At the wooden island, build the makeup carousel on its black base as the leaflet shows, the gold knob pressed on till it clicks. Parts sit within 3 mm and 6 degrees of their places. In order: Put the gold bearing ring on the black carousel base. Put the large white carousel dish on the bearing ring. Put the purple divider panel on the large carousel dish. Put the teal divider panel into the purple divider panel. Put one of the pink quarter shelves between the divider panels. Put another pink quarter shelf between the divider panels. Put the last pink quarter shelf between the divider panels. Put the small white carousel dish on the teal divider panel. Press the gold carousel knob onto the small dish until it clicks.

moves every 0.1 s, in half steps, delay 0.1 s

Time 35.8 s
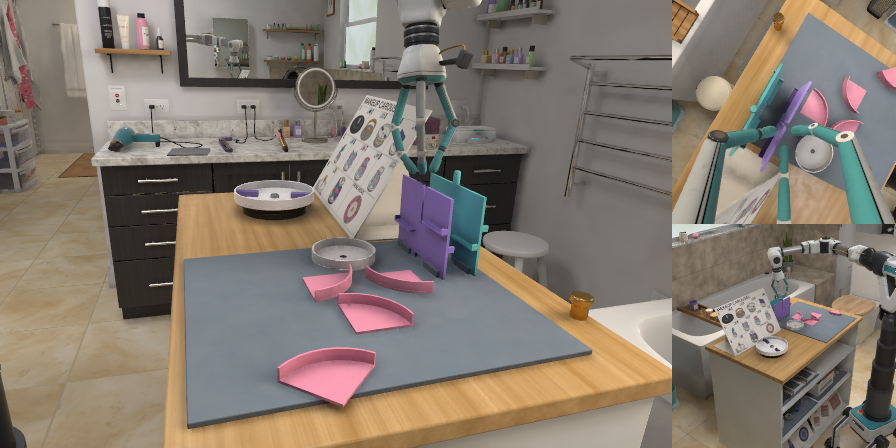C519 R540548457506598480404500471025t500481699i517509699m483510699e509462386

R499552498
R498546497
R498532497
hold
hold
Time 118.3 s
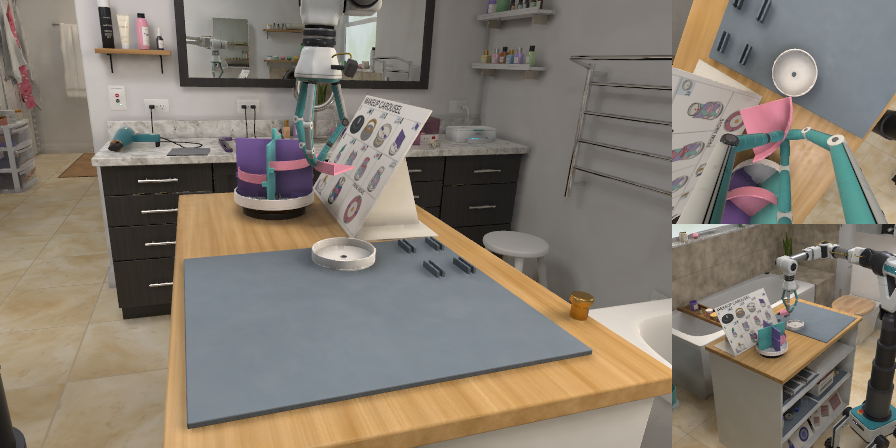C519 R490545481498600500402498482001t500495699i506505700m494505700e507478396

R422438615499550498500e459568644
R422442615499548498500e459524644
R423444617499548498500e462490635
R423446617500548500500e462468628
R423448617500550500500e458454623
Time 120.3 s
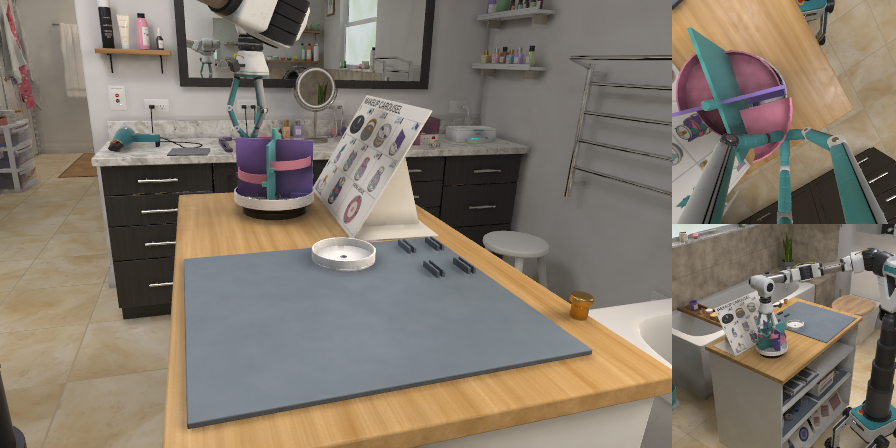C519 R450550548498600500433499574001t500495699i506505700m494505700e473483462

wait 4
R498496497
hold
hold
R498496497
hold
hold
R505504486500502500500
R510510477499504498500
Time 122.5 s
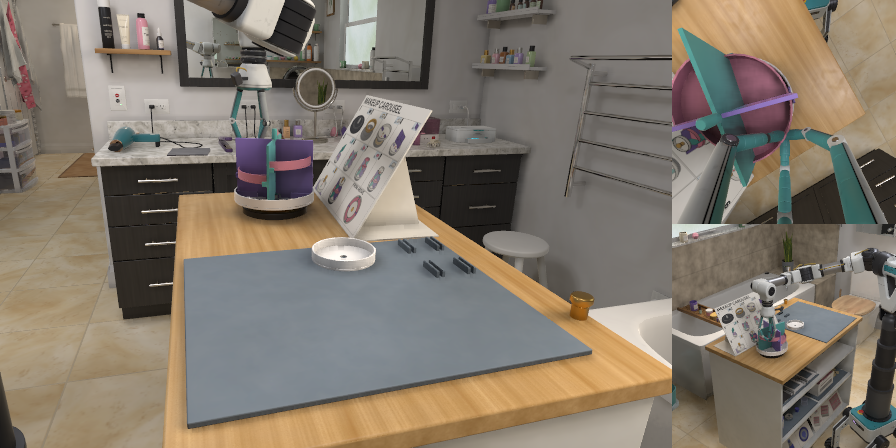C519 R452556545498600499434499575001t500495699i506505700m494505700e476486458

Rt500489498i511506498m489506498
Rt500489499i510506498m490506498
Rt500489501i506504500m494504500
Rt500494502i502501502m498501502
Rt500499502i500499502m500499502
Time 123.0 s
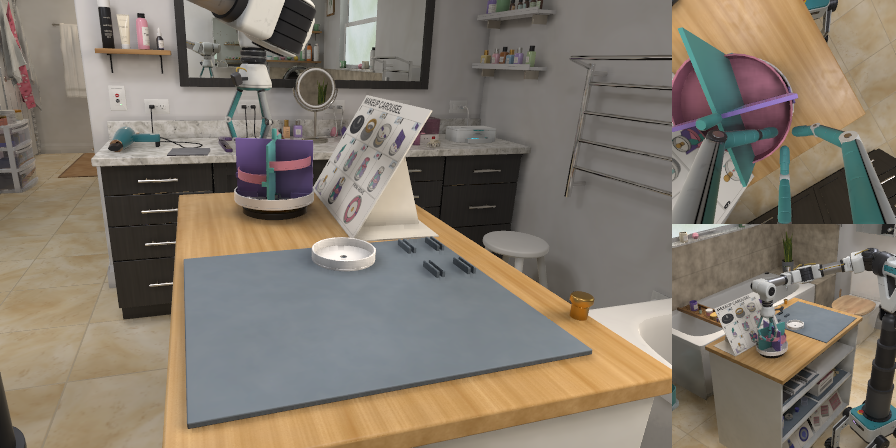C519 R452556545498600499434500575031t500478699i519512698m482512698e476486458

hold
Rt500502500
Ri499499500
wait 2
R498480497
R498460497
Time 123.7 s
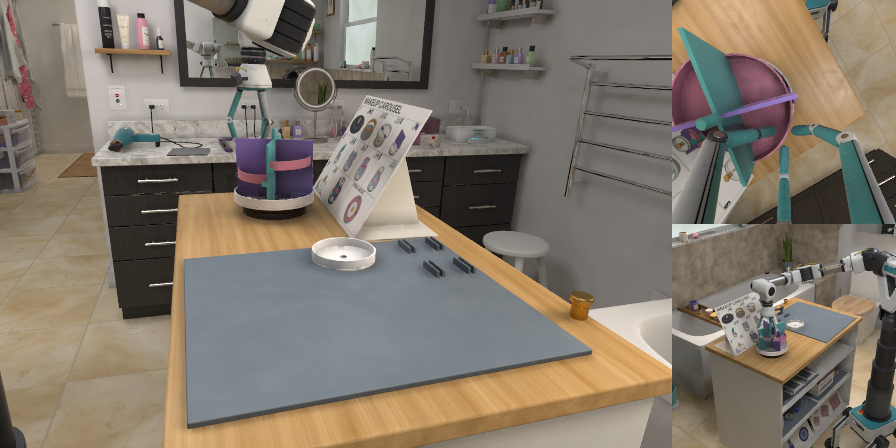C519 R452555545498600499434500575027t500480700i517510700m483510700e476486458

R498436497
R498422497
R499424498
R498438497
R498458497
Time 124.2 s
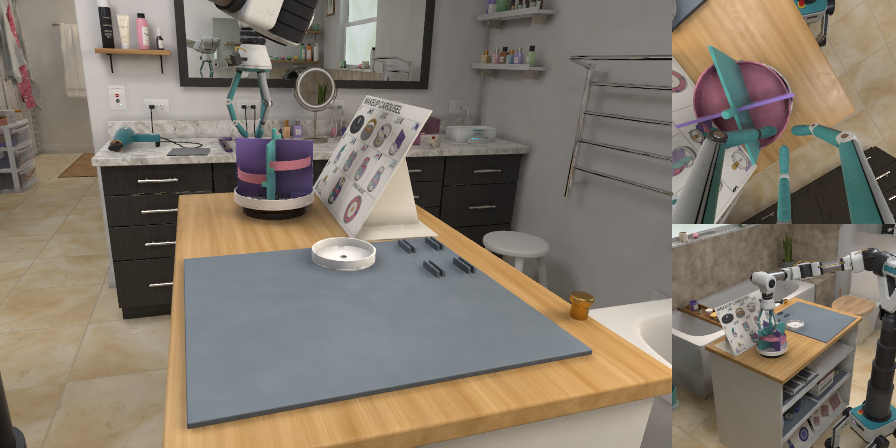C519 R452543545498600500434499575027t500480700i517510700m483510700e477481459

hold
hold
hold
hold
hold
R505492486508498497500t500495500i505503500m495502500
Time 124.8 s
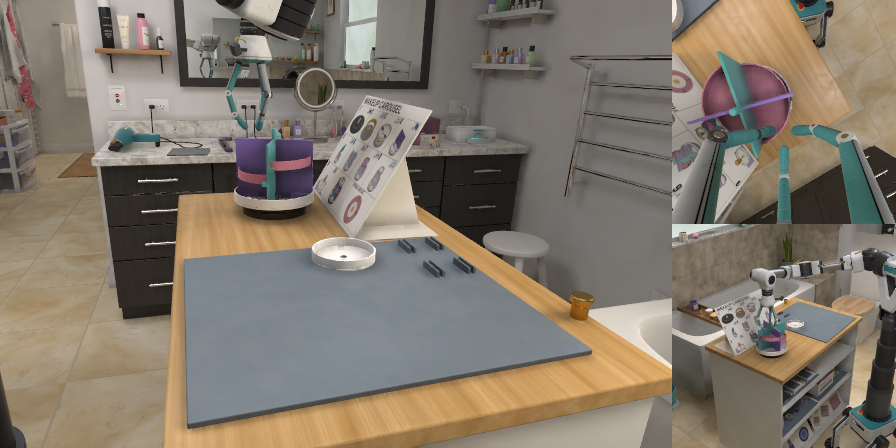C519 R452540544498600499434499575027t500480700i517510700m483510700e477480459

R511484471515494496500t500489500i509506500m491505500
R522470450526488491500t500485500i513508500m487507500
R531454431533484487500t500484500i515508500m485508500
R537448414538480484500t500484500i515508500m485509500
R543444404538478481500t500483500i515509500m485509500
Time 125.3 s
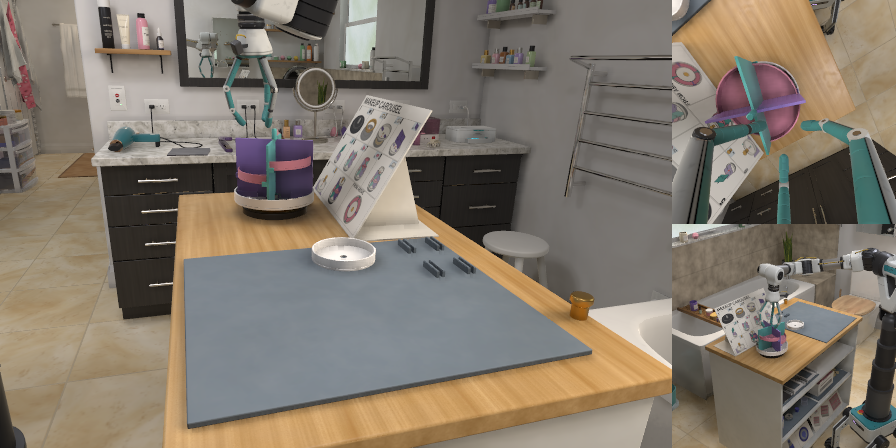C519 R457535537505599516428492569070t500458700i536521700m464521700e490479444

R549452392536476475500t500483500i515509500m485509500
R554462383534476472500t500483500i515509500m485509500
R560482374527474469500t500484500i515508500m485509500
R563496369520474467500t500485500i514508500m486508500
R565514367510474467500i509505499
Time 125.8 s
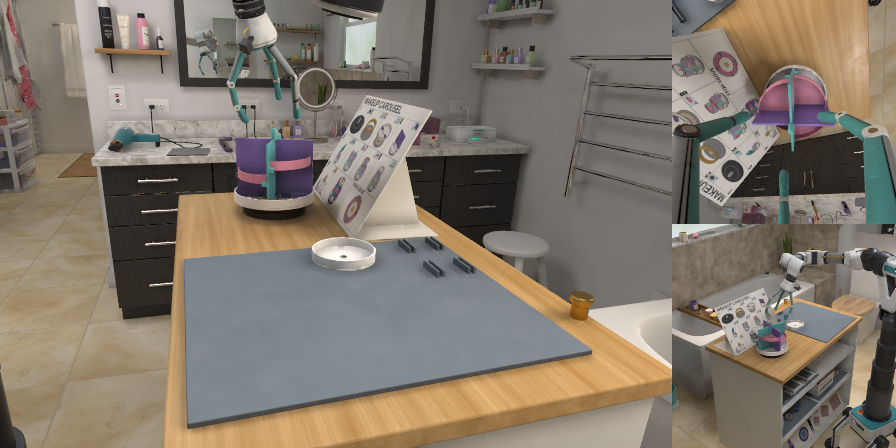C519 R470528515518590540416493554127t500430700i560535700m440535700e505472413

R564528370500476470500
R564542376491476472500
R564552380486476475500
R564560383480476477500
R564566386477476483500
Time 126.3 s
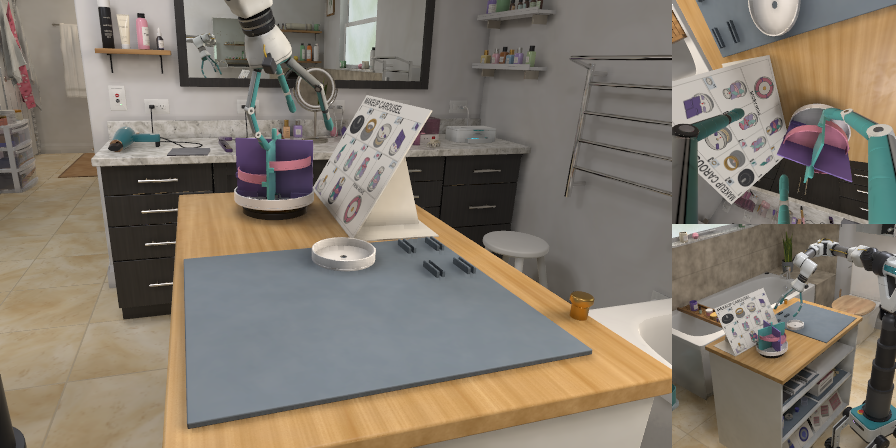C519 R484537491528587540409512539136t500426700i565537699m436537700e509461386

R563570389470476487500
R564574393465476494500
R563576399461476505500
R563578404459474512500
R559578409459474519500e493482465
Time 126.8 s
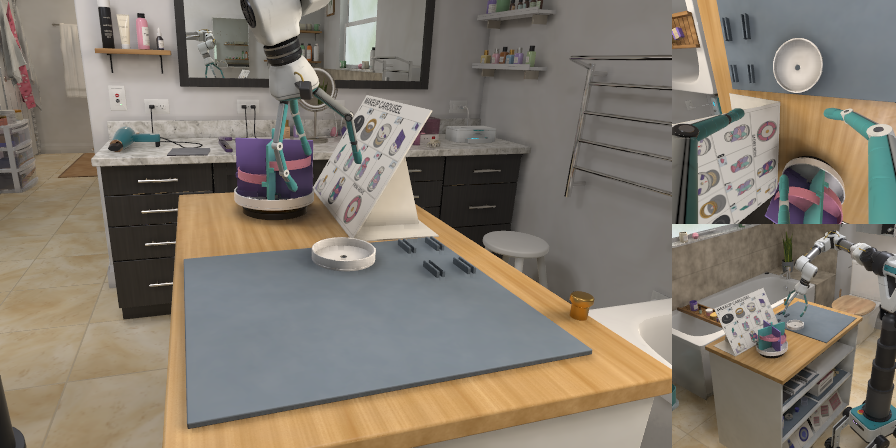C519 R497552469525594524404521518136t500426700i565537699m436537700e507452373

R557580416463474524500e496492478
R551578428468476527500
R544576439471478527500
R530568457478482524500
R519556473485486519500
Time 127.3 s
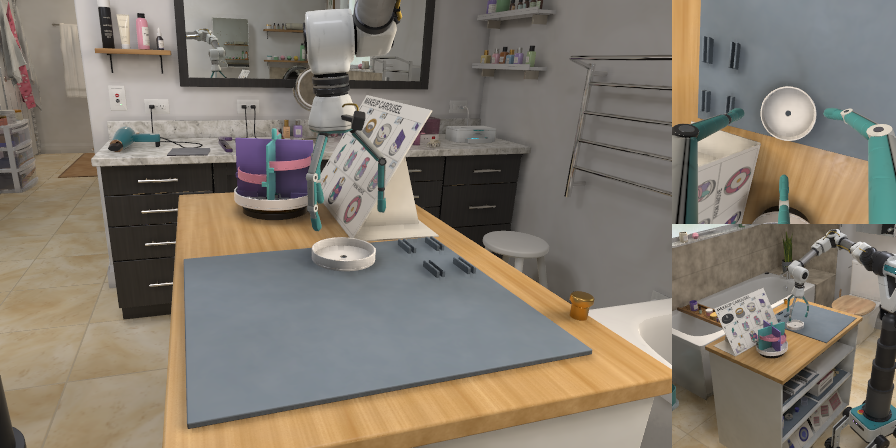C519 R505568454506600504400506499136t500426700i565537699m436537700e507453372

R509536486491492512500
R502518493495496506500
hold
hold
hold
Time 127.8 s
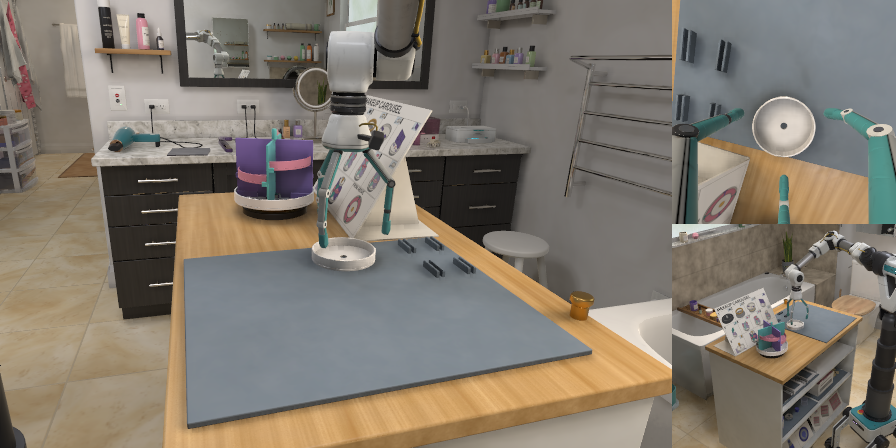C519 R506573452500600500400500496136t500426700i565537699m436537700e507455375

hold
R498512497
R498526497
R498542497
R499546498
R499544498
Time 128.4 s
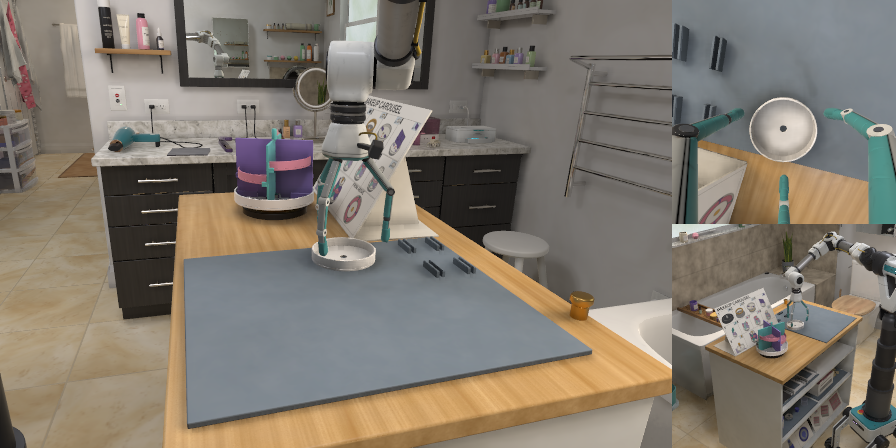C519 R506579452500600500400500496136t500426700i565537699m436537700e508457377

R498536497
R497522500
hold
R497504500
R496500498
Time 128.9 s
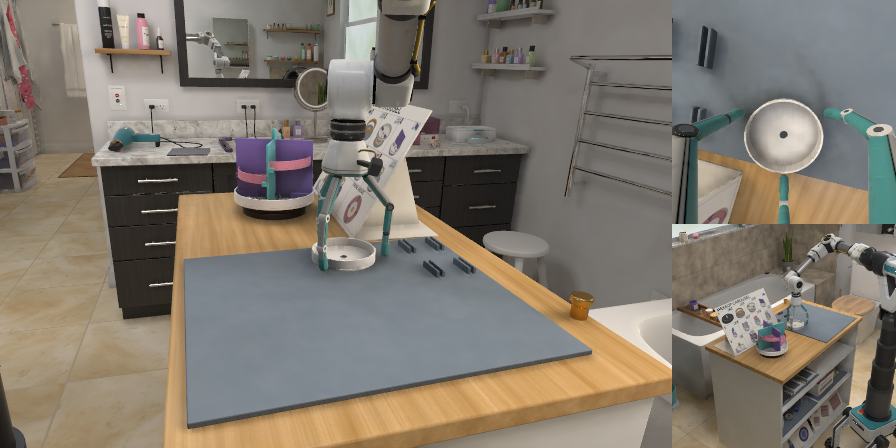C519 R506584452500600500400500496136t500426700i565537699m436537700e508459379

hold
hold
Rt500502499i497498500m501499499
Rt500507499i492495500m506497499
Rt500512500i489494500m510495500
Rt500513500i489494500m511494500
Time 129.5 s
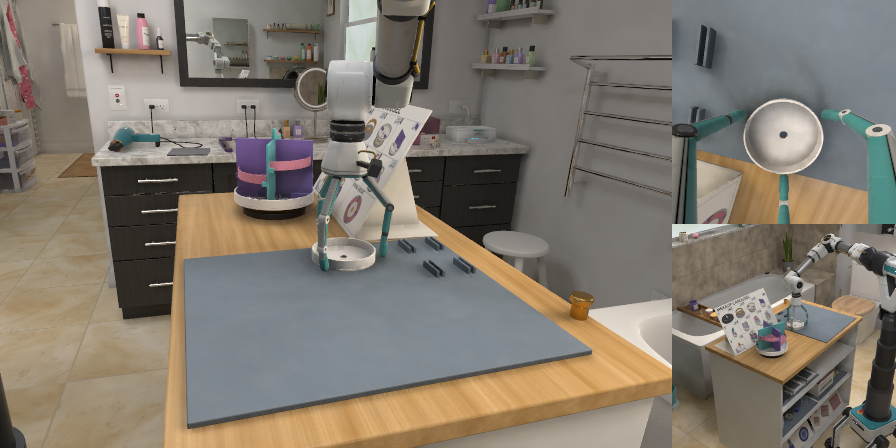C519 R506584452500600500400500496120t500433699i557533699m441534699e508459379

Rt500506500i495497500m505497500
Rt500499500i499499500m500499500
Rt500510500i487492500m512492500
Rt500521500i474485499m525485499
R499494498t500530498i464479496m536480496
R499476498
R496454501i465478496
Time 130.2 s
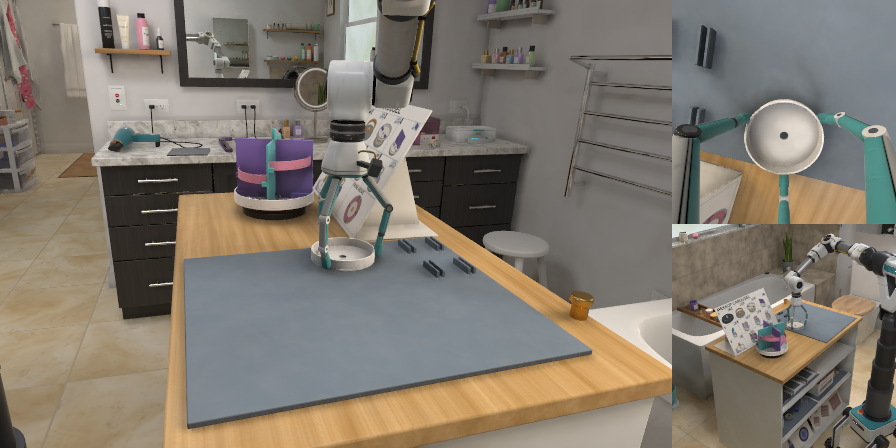C519 R506584452500600500400500496109t500440699i552531699m447531699e508459378

R490428510t500527498
R484410522
R471398547
R459396569
R447400589
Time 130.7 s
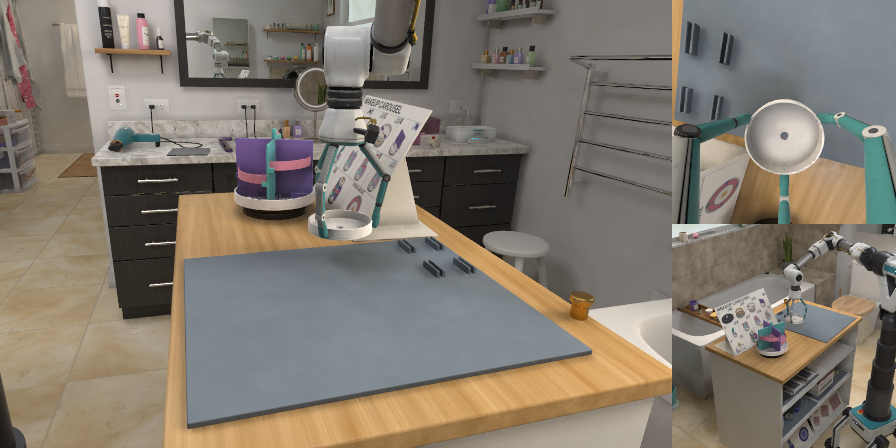C519 R503567458500600501400500496109t500440699i552531699m447531699e508456377

R443404599
R440410606
R437414609
R437418611
R435422613
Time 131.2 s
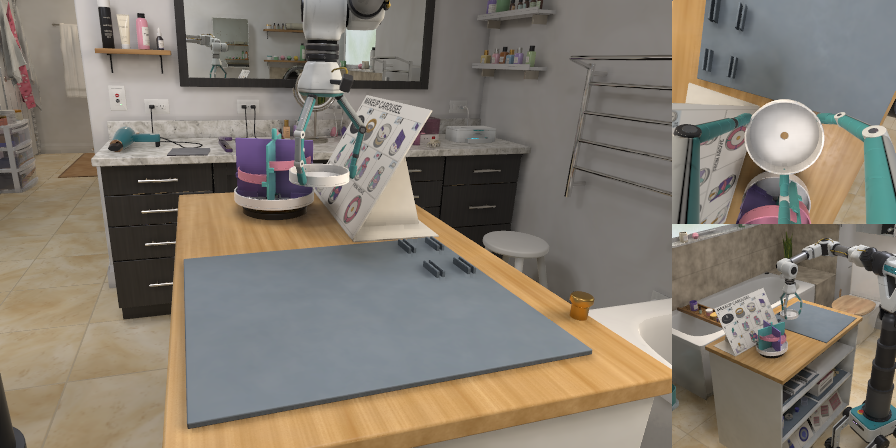C519 R492550479499600500400500496109t500440699i552531699m447531699e508466392

R435426615e482542625
R433428617
R432430618
R432434618i465477495m535481496
R430440619
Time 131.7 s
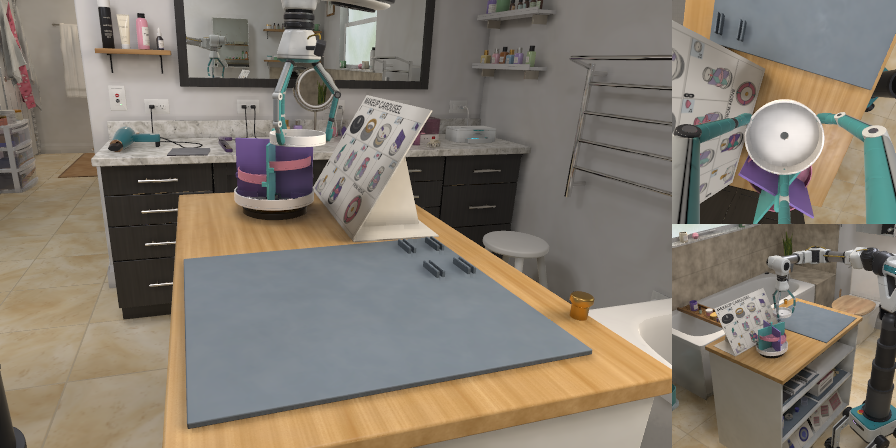C519 R480537503499600500400499496109t500440699i552531699m447531699e504474418

R428448620
R430464619
R435482610
R452506582
R466522551
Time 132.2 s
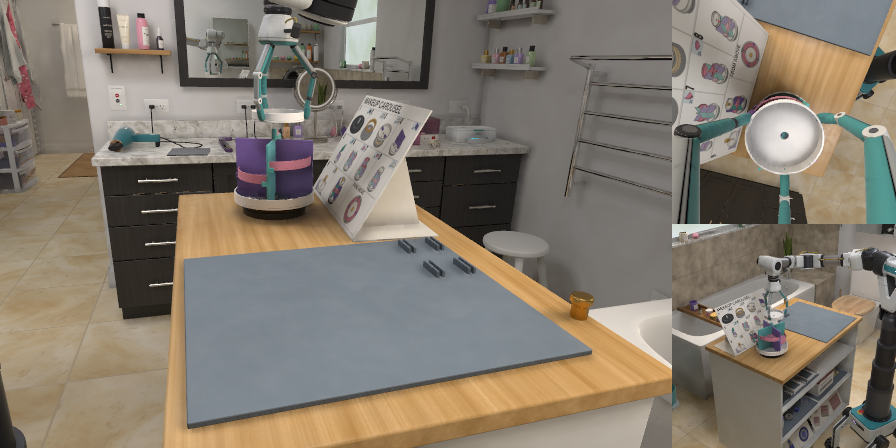C519 R468531526499600500400499496109t500440699i553531699m447532699e492475442

R483522523
hold
hold
hold
hold
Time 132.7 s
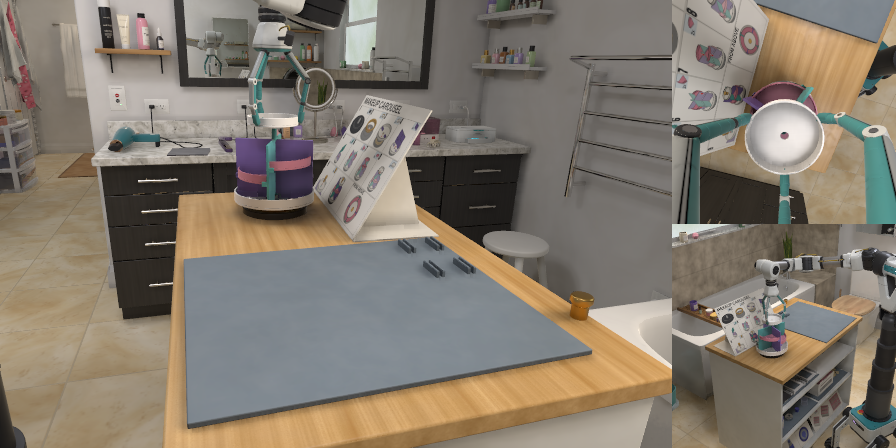C519 R466534529500600500400500496109t500440699i553531699m447532699e491476445

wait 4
R500502497
R503506498501500502500
hold
R500502497
hold
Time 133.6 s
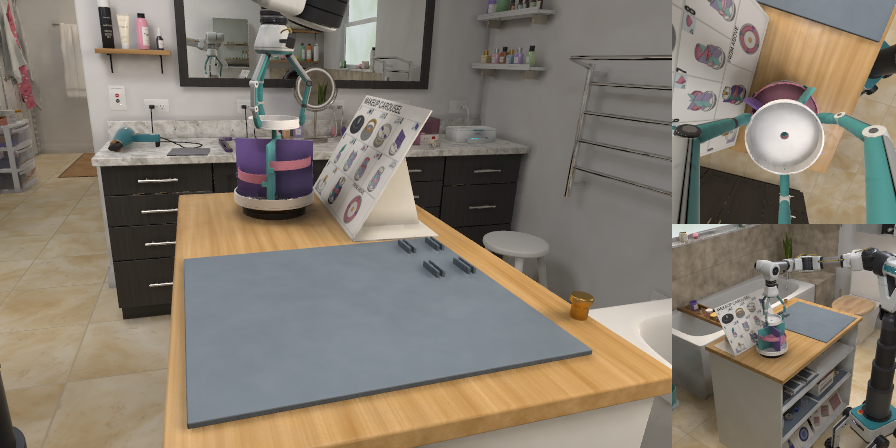C519 R467536529499600501400499496109t500440699i553531699m447532699e491477444

hold
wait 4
R496504498
R498512497
R498520497i465478496m535481496
R498524497
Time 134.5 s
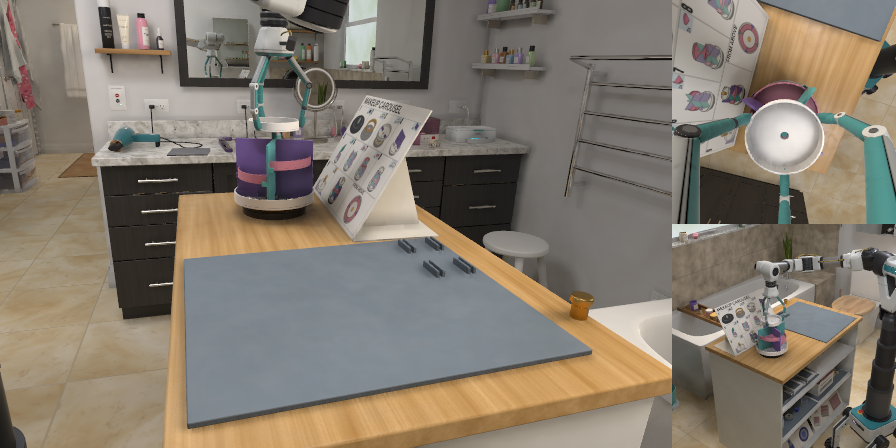C519 R467538529499600501400499496109t500440699i553531699m447532699e491478443

R496528498
R496528498
R498520497
R498510497
hold
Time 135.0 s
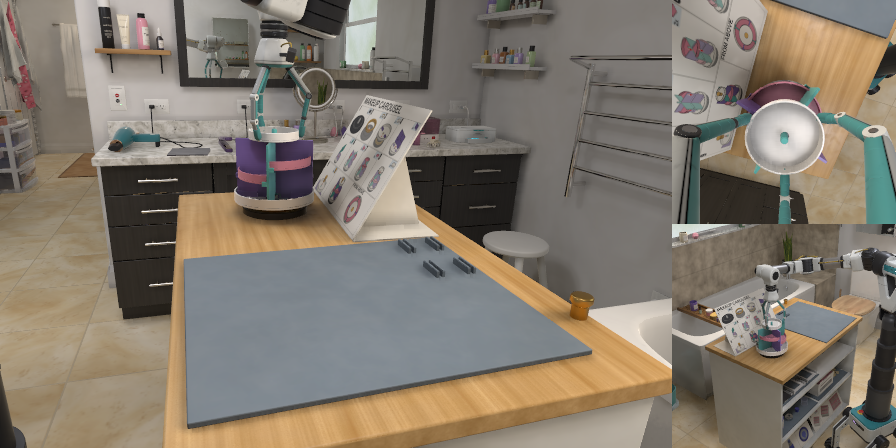C519 R467543529499600501400499496109t500441699i553531699m447532699e491480443

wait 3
Rt500513500i482489500m518490500
Rt500499500i500500501m500500501
Ri501500500m499500500
Rt500499500i501500500m499500500
Rt500499500i501501500m499501500
Rt500498500i502501500m498501500
Rt500491500i506503500m493503500
Rt500492501i505502500m495502500
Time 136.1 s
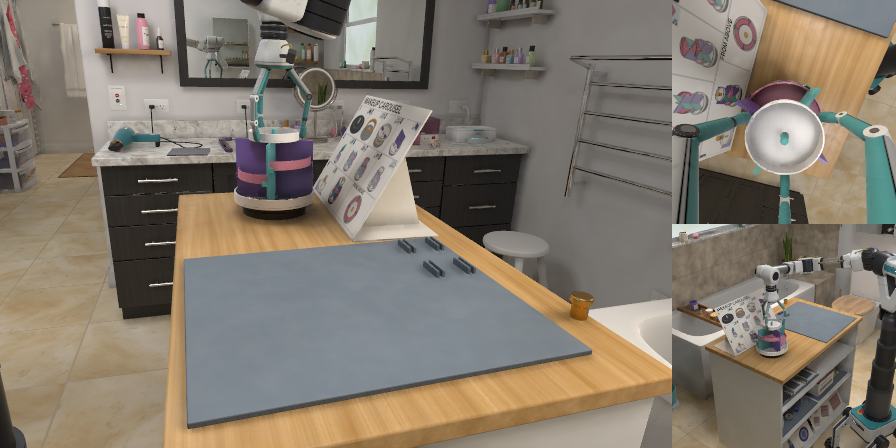C519 R467543529499600501400499496120t500435699i557534700m442535700e491480443

Rt500496501i503501500m498500500
Rm500499500
R497486500t500501500
R497466500
R497448500
R496440498
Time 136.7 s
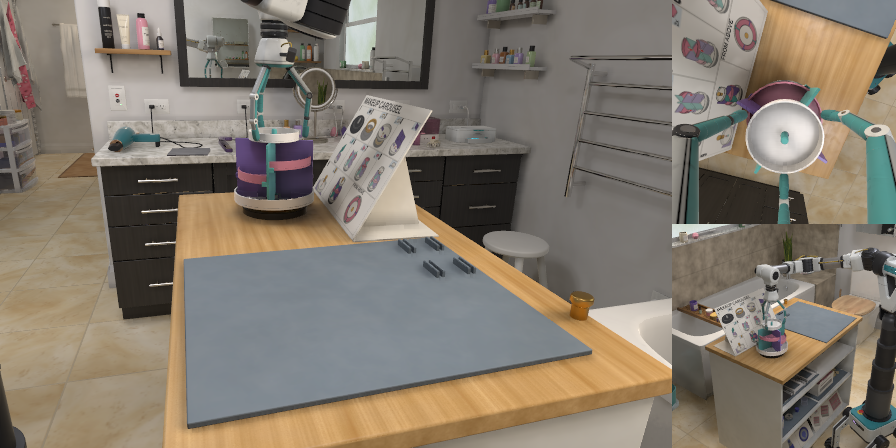C519 R467540529499600501400499496126t500431700i560535700m440535700e491478443

R498448497
R498466497
R498482497
hold
hold
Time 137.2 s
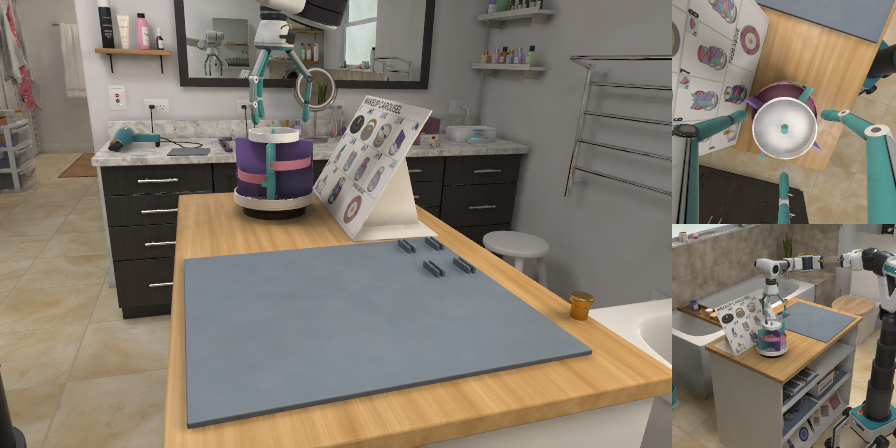C519 R467533529499600501400499496126t500431700i560535700m440535700e491476444

hold
R507496487505496496500t500502500i498499500m502499500
R519494473512494493500t500508500i493496500m507496500
R539492452521490489500t500511500i490494500m510494500
R555492433529486483500t500511500i490494500m510494500
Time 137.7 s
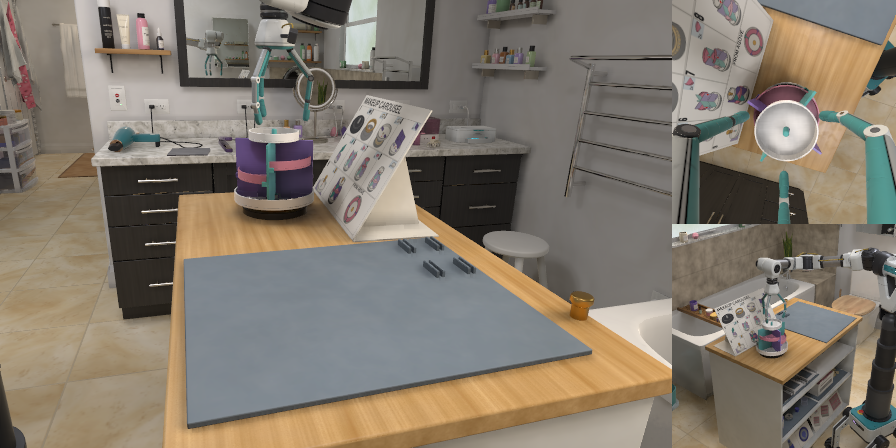C519 R470533527502600506400502493111t500439700i554531700m446531700e495476438

R566494419533484477500t500511500i490494500m510494500
R573498408534482472500t500512500i490494500m510494500
R580500404531480468500t500512500i490494500m510494500
R585504400527480467500t500512500i490494500m510494500
R589506396520478464500t500512500i490494500m510494500
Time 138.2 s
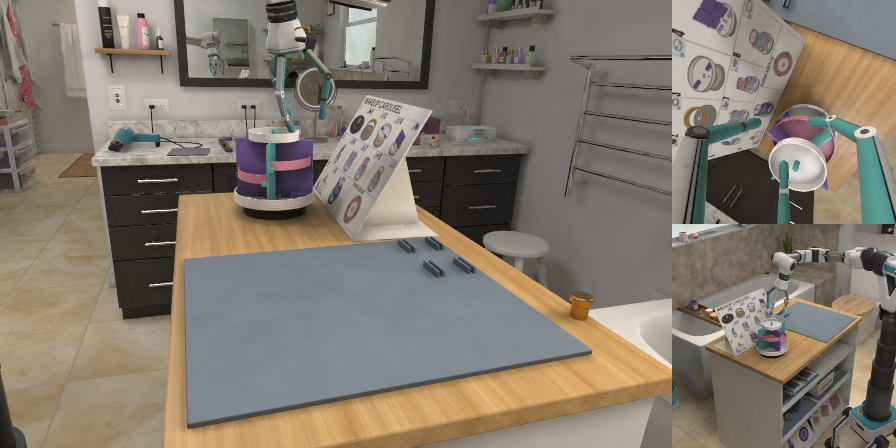C519 R486533511519594529404524484073t500458700i538522700m462522700e507470408

R593508394513480465500t500512500i489494500m511494500
R594510395504480466500t500506500i495497500m505497500
R595512397497482470500t500503500i495497500m505497500
R596514399491482474500t500508498i491495498m509495498
R599516399485482477500t500501500i498499500m502499500e488444399
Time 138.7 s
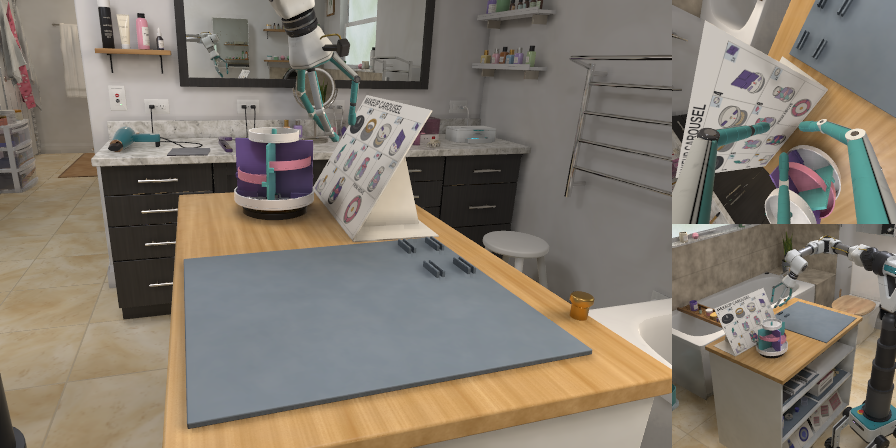C519 R506535491534587536415545473045t500471699i525515699m475515699e508458381

R599518399481482479500e484452407
R599518399480482480500
R599520399478484481500t500499500
R599522399478484484500
R599522402478484484500
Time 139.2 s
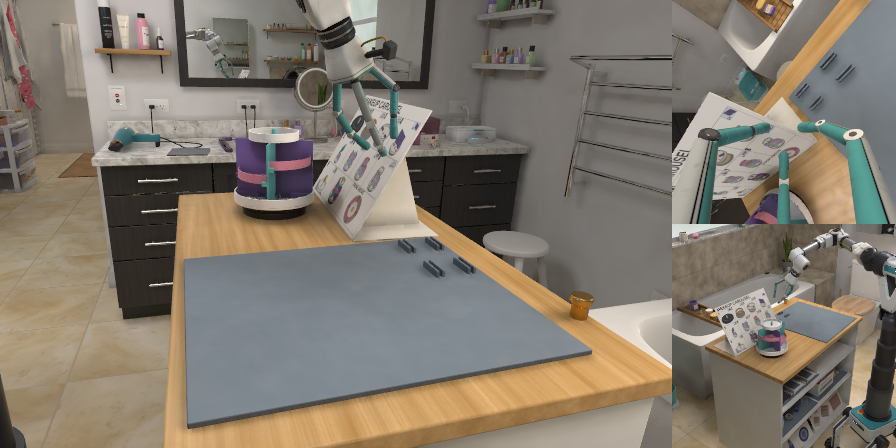C519 R527539471542586529426550456048t500470700i526515700m474515700e504448365

R599524402478482484500
R599524402478482484500
R599526399476482485500
R600528401477482487500
R600530401476484488500e489482479
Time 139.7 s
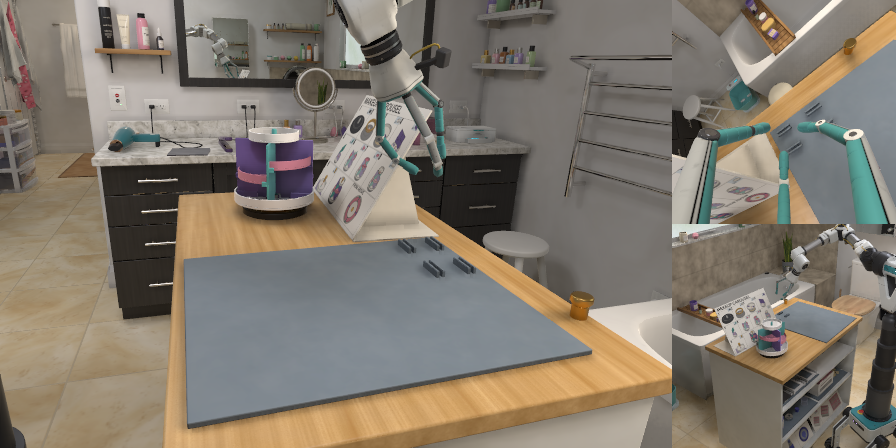C519 R547545451547586521437549440048t500470700i526515700m474515700e500440357

R599532402476484491500
R599532402475482494500
R600534403476482501500
R601534405473482508500
R604536405473480518500e511530511
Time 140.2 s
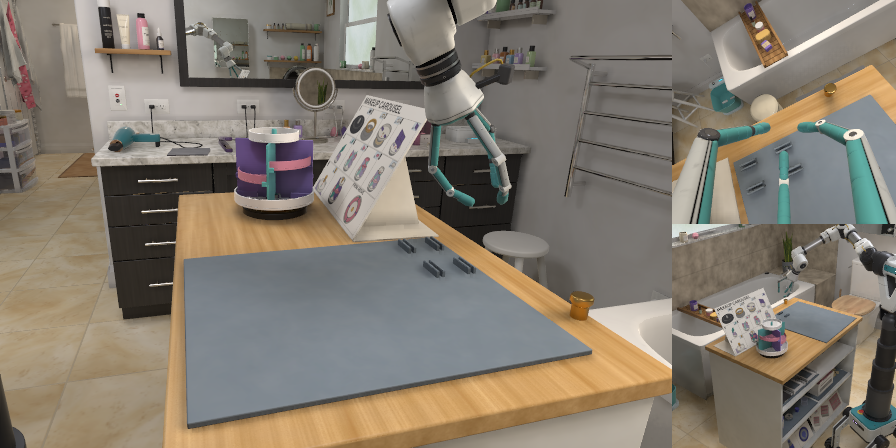C519 R567552430546588511446538425048t500470700i526515700m474515700e499438355

R604538405474480525500
R602542409477478533500
R597546413481478537500
R587550423486478538500
R575552437491480537500
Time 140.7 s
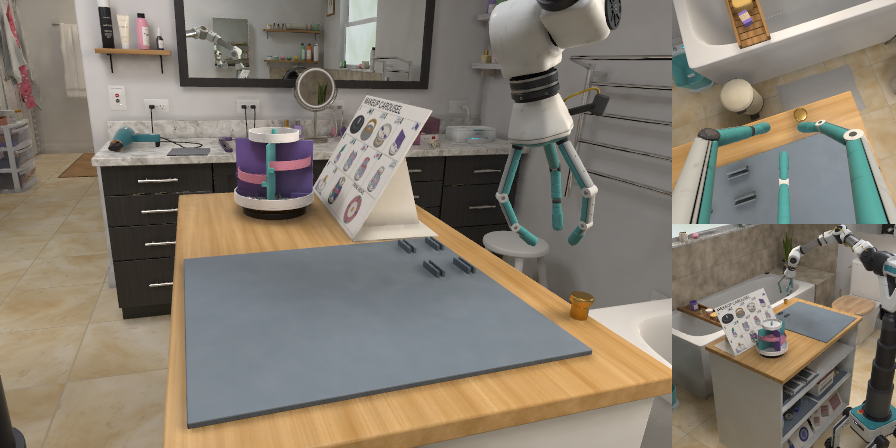C519 R586563411524597501451513414048t500470700i526515700m474515700e504450362

R556548457495482529500
R535538476496486521500
R518520491499490511500
hold
hold
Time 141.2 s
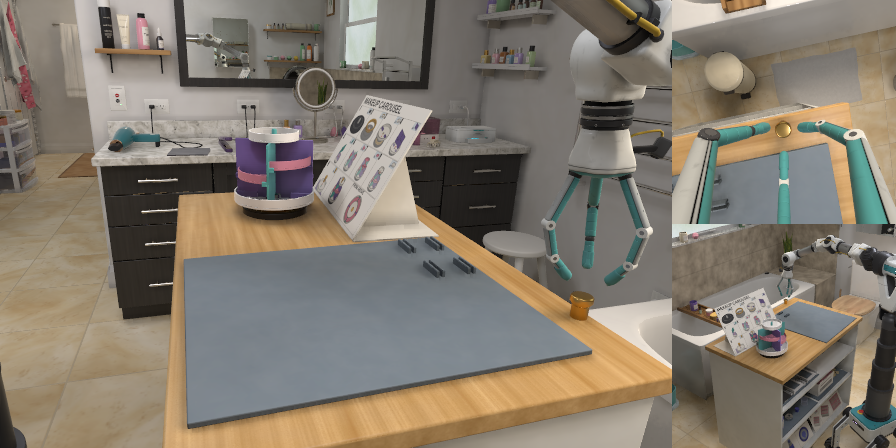C519 R593571405508600500457504410048t500470700i526515700m474515700e507462375

hold
hold
hold
R489516499
R487536500500502500500
R487554500
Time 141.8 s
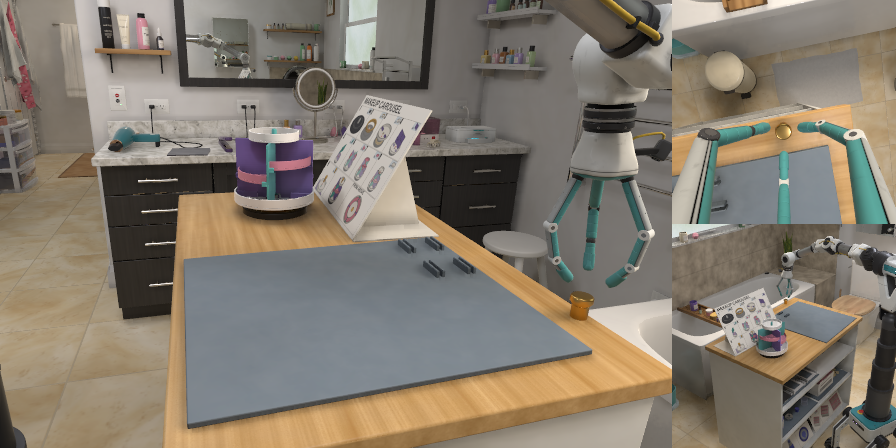C519 R593574405508600501457504410048t500470700i526515700m474515700e508463377

R488556501
R490554500
R490546500
R492528499
R490514497
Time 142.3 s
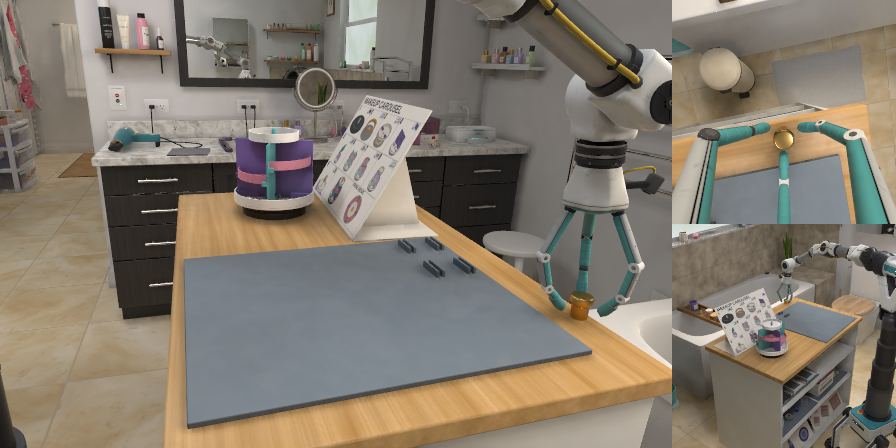C519 R593585406508600500457504410048t500470700i526515700m474515700e508469382

hold
R490496497
hold
hold
Rt500515500i485492500m515492500
hold
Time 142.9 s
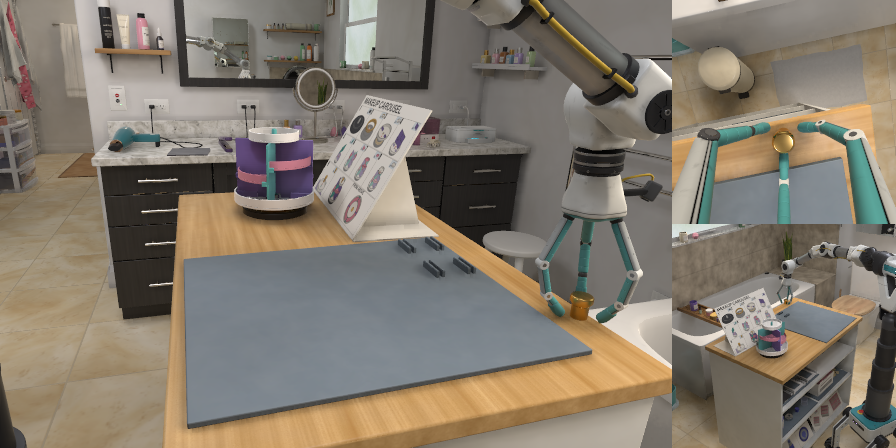C519 R593585405508600500457504410040t500474700i523513700m477513700e508470383

hold
hold
Rt500503500i495496499m505496499
Rt500505499i493495498m508494498
Rt500507498i491493497m510493496
Rt500508497i490493496m511492495
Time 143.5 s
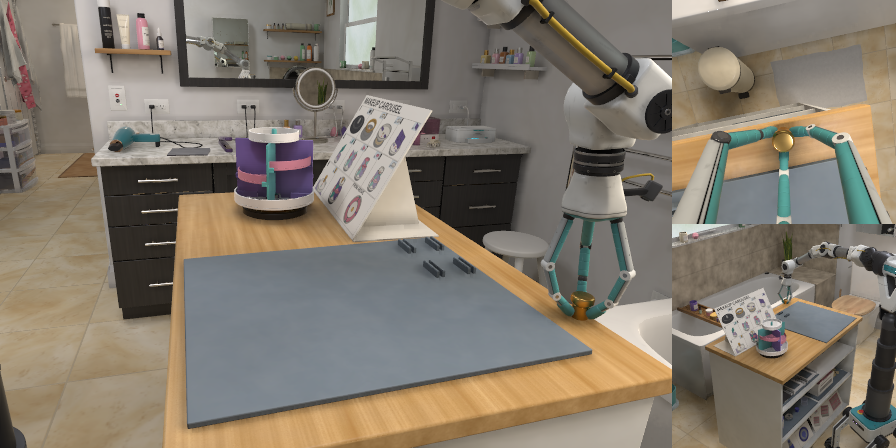C519 R593585405508600500457504410019t500483700i513507700m487508700e508470383

Rt500510496i488492495m513491494
Rt500511495i487492494m514491493
hold
hold
hold
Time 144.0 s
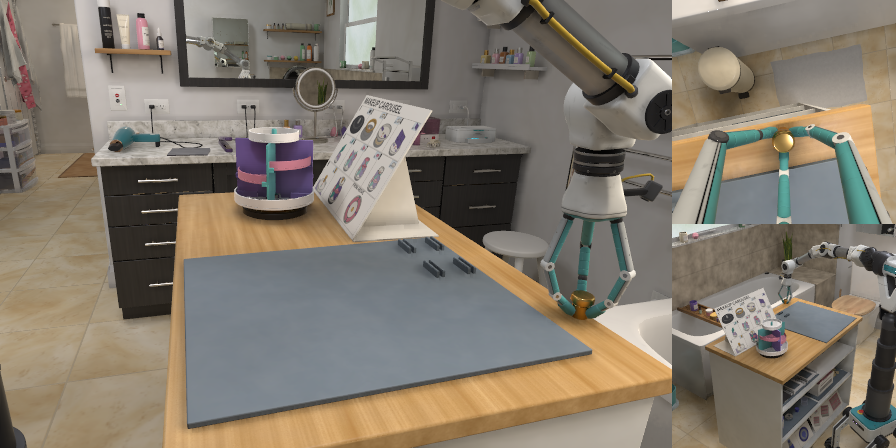C519 R593585405508600500457504410017t500483699i513507699m488507699e508470383

R490480500
R490466500
R489456499
R490458497
R490468497
hold
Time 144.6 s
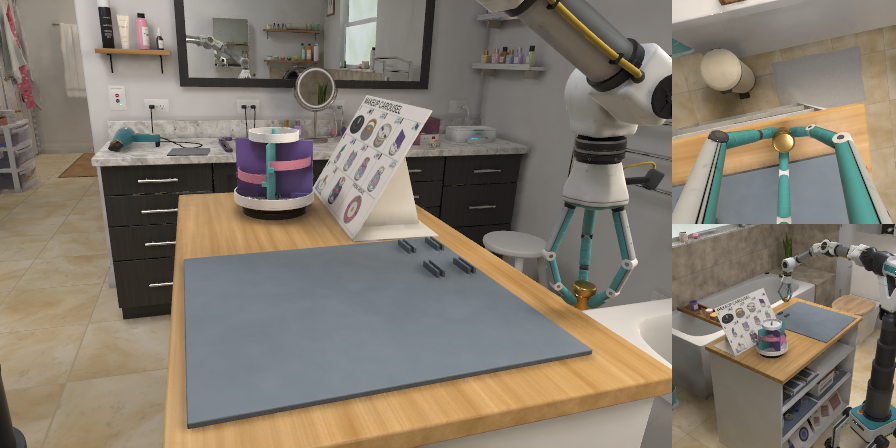C519 R593580405509600501457504410017t500483699i513507699m488507699e508466379

hold
hold
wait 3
R488494501
R487492503
hold
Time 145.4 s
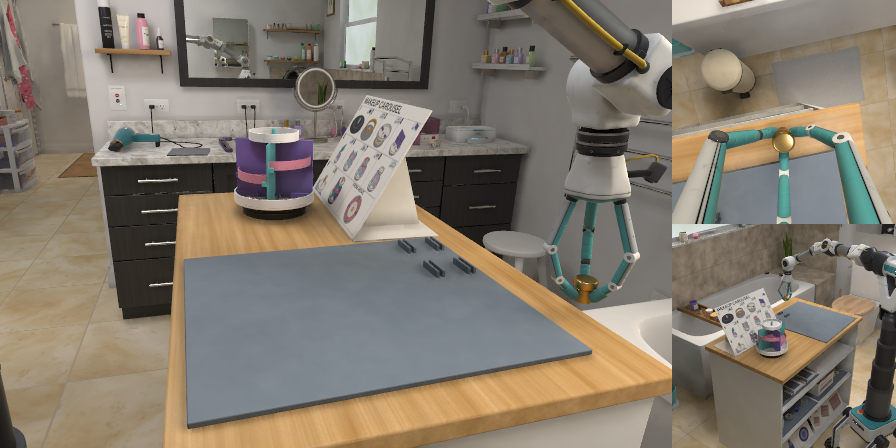C519 R593579406508600500457504410017t500483699i513507699m488507699e508465379

hold
hold
hold
R476484511
R459474526
R438458550
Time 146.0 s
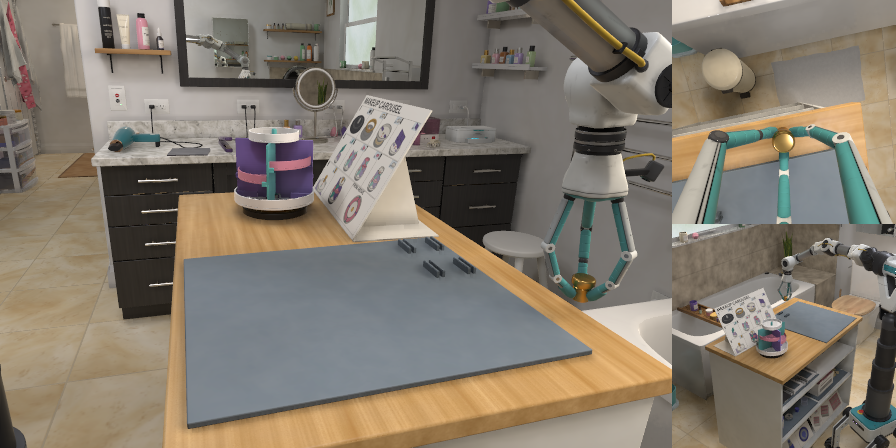C519 R591578407508600500457504410017t500483699i513507699m488507699e508463377

R419448569
R408442583e494474466
R402440590497498500500e494484472
R399440595e495490484
R397444596e498494494
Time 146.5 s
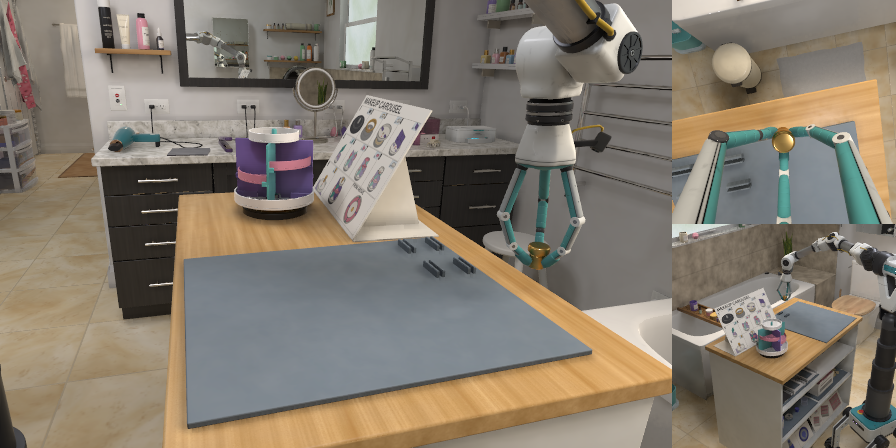C519 R576569421509600500457504410017t500483699i513507699m488507699e506456368

R396448597e500494507
R396450597
R396452597500498500500
R393454597
R393456597498498501500
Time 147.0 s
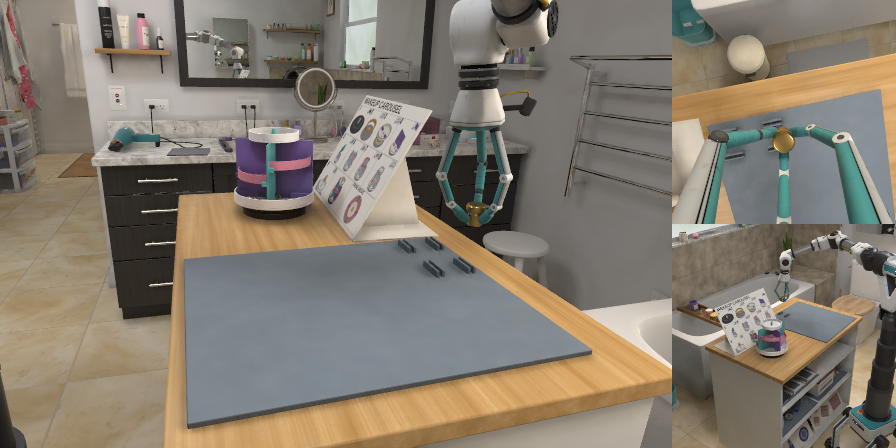C519 R556560441509600500458504409017t500483699i513507699m488507699e506455369

R393458600
R393458600
R394458599499498498500
R393460597
R393460597
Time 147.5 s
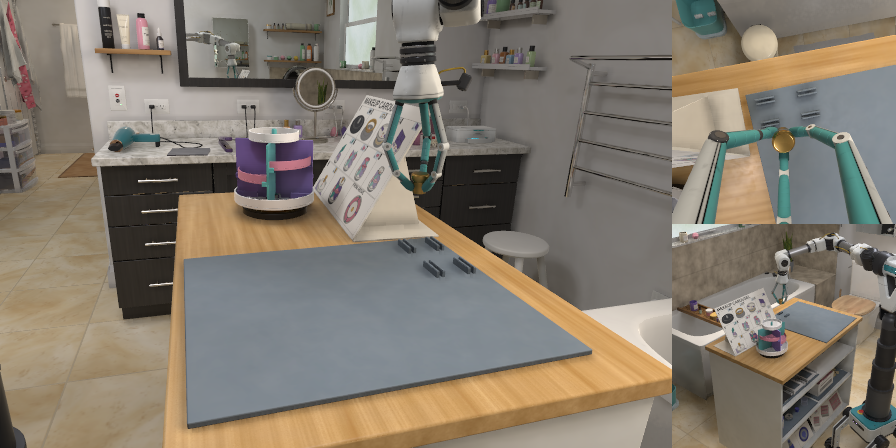C519 R535552461509600499459503409017t500483699i513507699m488507699e508459378

R394460599
R393460600498498501500
R391462598
R391462598
R391462598e491520603
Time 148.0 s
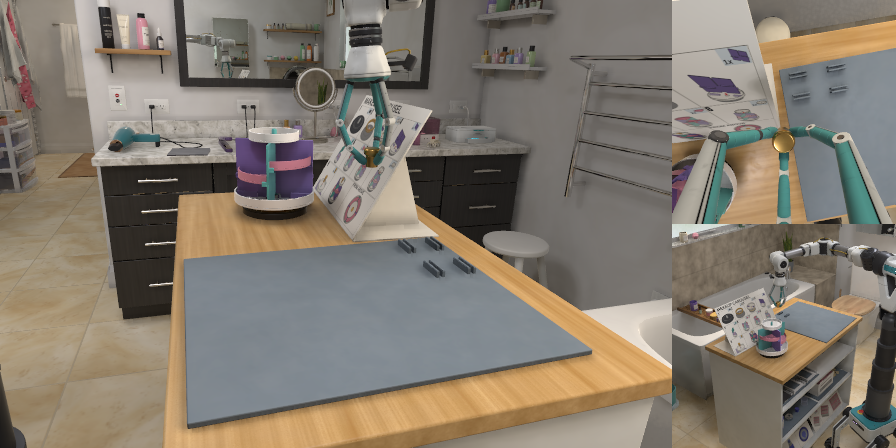C519 R515545481509600498460502408017t500483699i513507699m488507699e508465396

R393462597e484518608
R393462597499498498500
R391462598
R391464598
R391464598
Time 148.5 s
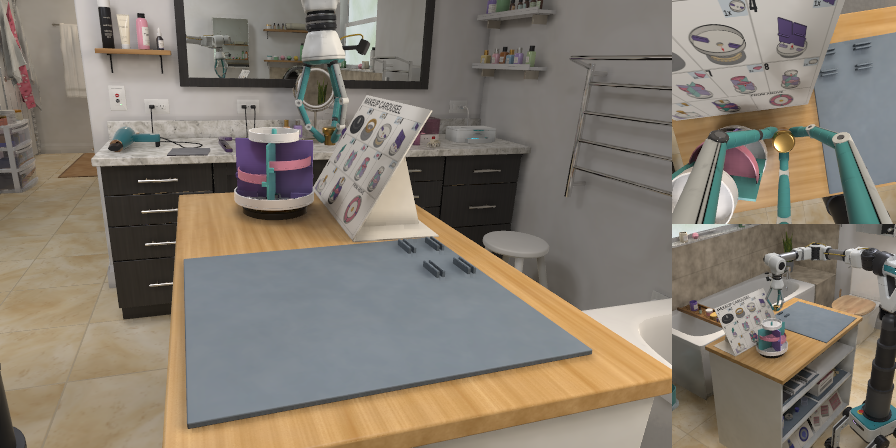C519 R494538502509600497461501408017t500483699i513507699m488507699e504468419

R391464598
R391466598
R396474595500498500500
R401484588
R423500567
